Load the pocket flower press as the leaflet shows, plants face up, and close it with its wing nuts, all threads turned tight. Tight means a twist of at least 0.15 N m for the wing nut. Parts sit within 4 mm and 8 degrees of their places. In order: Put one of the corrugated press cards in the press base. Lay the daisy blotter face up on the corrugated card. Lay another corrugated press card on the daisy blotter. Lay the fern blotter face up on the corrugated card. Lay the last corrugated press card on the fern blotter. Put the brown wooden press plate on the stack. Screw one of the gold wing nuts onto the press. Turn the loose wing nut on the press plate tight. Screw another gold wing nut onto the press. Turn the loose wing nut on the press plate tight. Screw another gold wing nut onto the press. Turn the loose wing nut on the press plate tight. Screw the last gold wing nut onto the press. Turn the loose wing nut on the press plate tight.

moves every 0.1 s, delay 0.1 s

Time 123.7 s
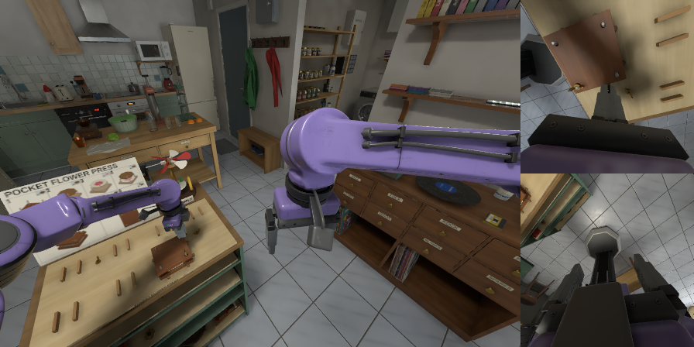C535 R518580304500600500599500514094e598529278 L423647358500600500470500595002e403557284

L479494492500440500500e499484493
L479494492500441500500e499485493
L478495491499441500500
L478495491500441500500
L478496491500440500500
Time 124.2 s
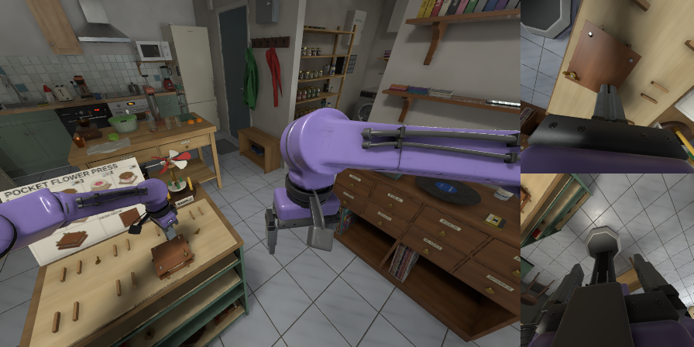C535 R518581304500600500599500514094e598529278 L415645354500600500413500549002e402552281

L479496491500440500500
L479497491500440500500e504488495
L479499492500441500500
L480501492500443500500
L481501493500447500500
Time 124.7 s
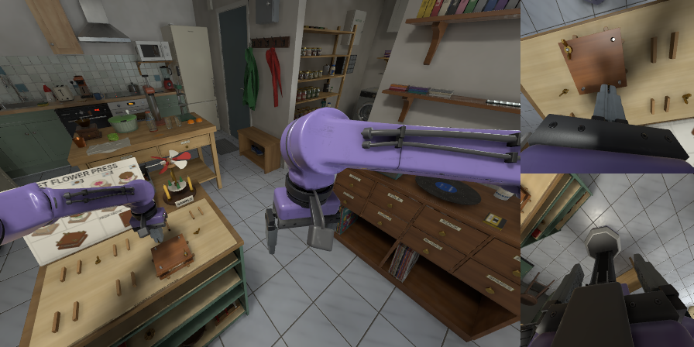C535 R518580304500600500599500514094e598529278 L406644351500600500408500460002e405545279

L485501494500457500500
L488500496500468500500
L493501497500480500500
L496501498500489500500
L498500499500494500500
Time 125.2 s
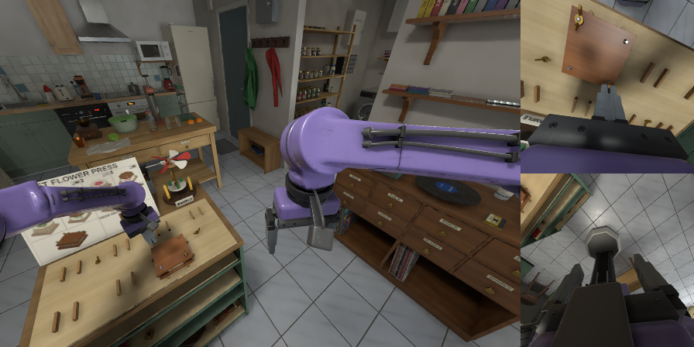C535 R518580304500600500599500514094e598529278 L401644349500600500434500425002e407543279

hold
hold
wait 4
L500504500
L500509500
L500514500
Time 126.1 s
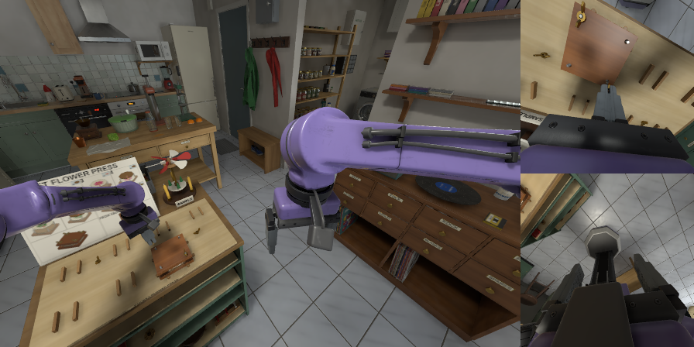C535 R518580304500600500599500514094e598529278 L401644349500600500436500423002e407543279

L500516500
L499515500
L500513500
L500510500
L500507500
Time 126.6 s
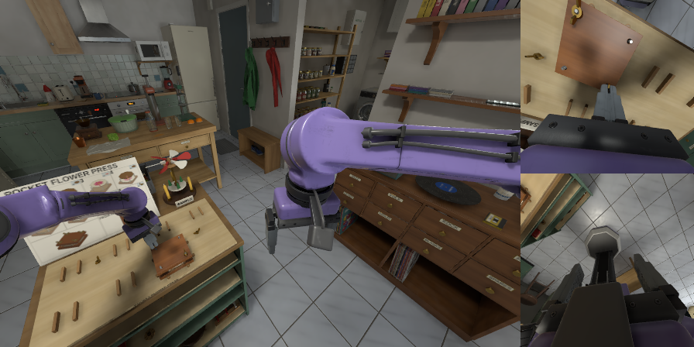C535 R518580304500600500599500514094e598529278 L401650349500600500436500423002e407546281

hold
hold
L500501500
hold
hold
hold
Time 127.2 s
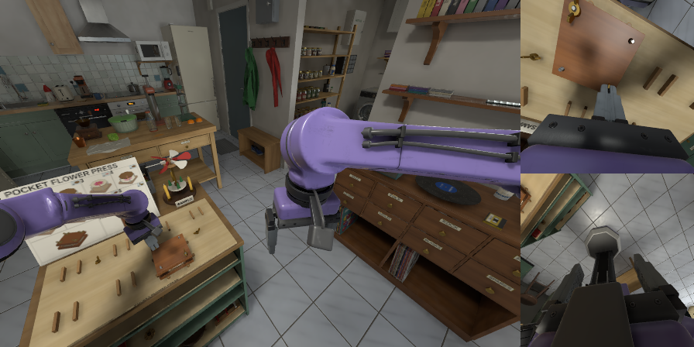C535 R518580304500600500599500514094e598529278 L401652349500600500436500423002e407547282

L500501499
L500502499499504500500
L500502499499524500500
L500501500500547500500e482509495
L500500500500566500500
L500500500500574499500
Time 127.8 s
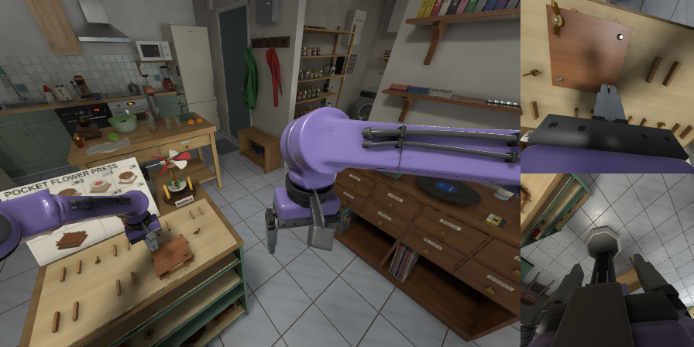C535 R518580304500600500599500514094e598529278 L401652349499600499411499454002e403549280

L500500500500577499500
L500500500500577499500
L500500500500578499500e478517492
L500500500500578499500
L500500500500578500500
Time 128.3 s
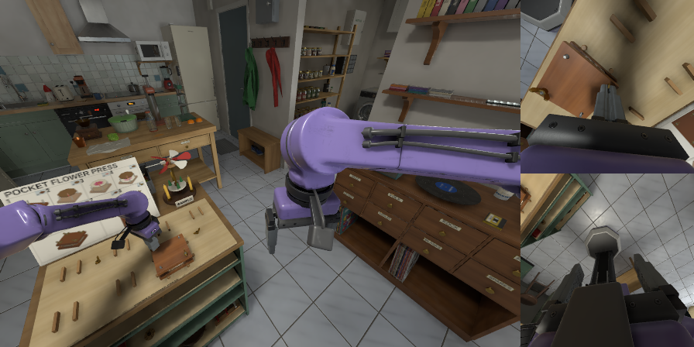C535 R518580304500600500599500514094e598529278 L401653349500600499412500548002e396553278

L500500500500577500500e483517493
L500500500500577500500
L500500500500578499500
L500500500500578499500
L500500500500578499500e488518494
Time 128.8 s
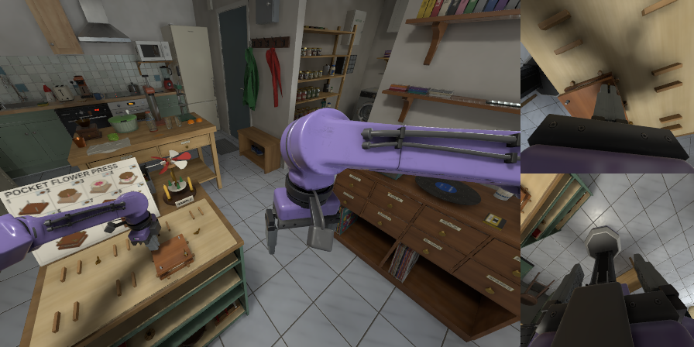C535 R518581304500600500599500514094e598529278 L401653349500600499513501599002e389561275

L500500500500578499500
L500500500500578499500
L500500500500578499500
L500500500500577499500
L500500500500578499500e493515496
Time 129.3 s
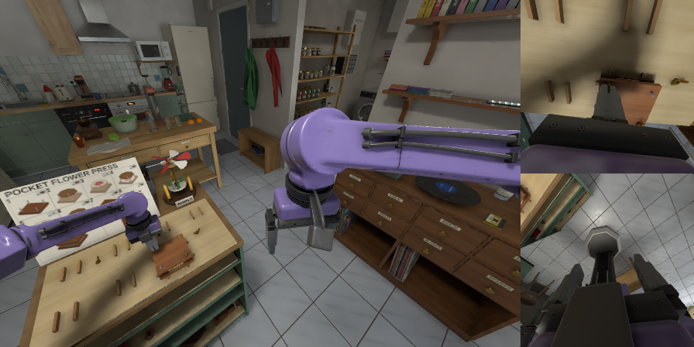C535 R518580304500600500599500514094e598529278 L401653349500600499594500535002e385567272

L500500500500575499500
L500501500500561499500
L500501500499544500500
L500500500499525500500
hold
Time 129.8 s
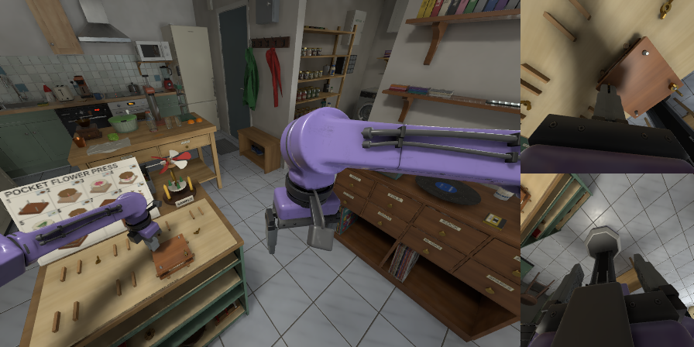C535 R518580304500600500599500514094e598529278 L401653349500600500590500457002e383571271

hold
hold
hold
L500498500500499500540
L500497500500494500500
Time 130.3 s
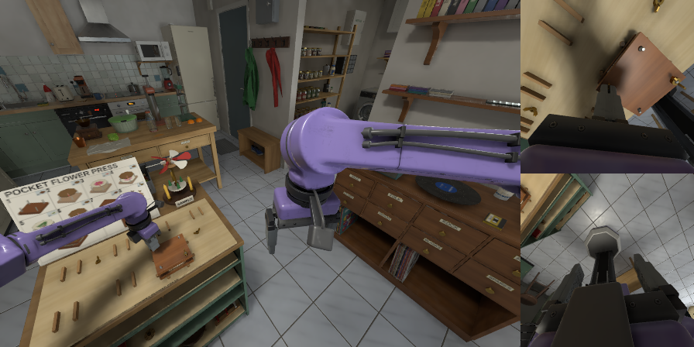C535 R518580304500600500599500514094e598529278 L401653349500600500589500454023e383571271

L500497500500481500500
L500498500500465501500e501496500
L500498500500447501500
L501499500500433501500
L500500500500425500500
